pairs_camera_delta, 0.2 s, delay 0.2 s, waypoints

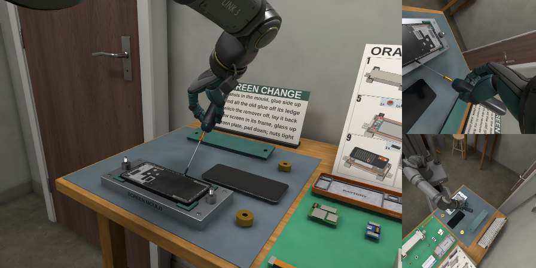R 18 -34 581, 19 77 61, -83 -21 52, 21, tips 12 21 104, 19 55 105, 5 55 105. Base. Camera 286, 2 -94 -34

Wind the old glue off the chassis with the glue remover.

position x=-2 y=-1 z=+1 rotation rx=-0.4 ry=-0.1 rz=+0.3 grip=-14 thumb thumb_x=+2 thumb_y=+17 thumb_z=-5 index index_x=-1 index_y=-8 index_z=-1 middle middle_x=-1 middle_y=-8 middle_z=-3 | base forward=+0 left=+0 turn_left=+0.0
